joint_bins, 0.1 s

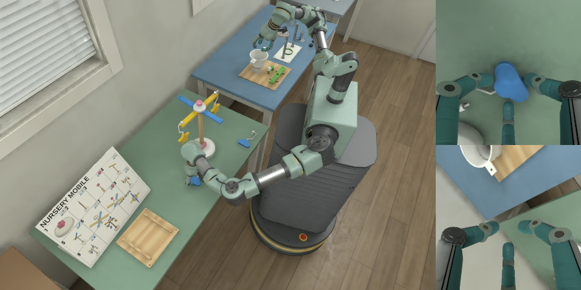R joints 134 69 -96 122 -133 135 82, 405 -387 390, 38 -18 -91, -9 97 -23, 32, tips 0 -24 146, 21 12 146, -21 12 146. L joints 69 40 -76 81 -140 105 85, 557 270 23, 0 0 -100, 21 98 0, 49, tips 0 33 146, 28 -16 146, -28 -16 146. Torso joints 279. Base. Camera 229 988 1298, 17 -59 -79, -96 -28 0

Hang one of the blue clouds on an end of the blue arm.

128 128 128 128 128 128 128 58 128 128 128 128 128 128 128 128 128 128 128 128 127 128 127 128 100 128 128 128 128 128 128 128 128 128 128 128 128 128
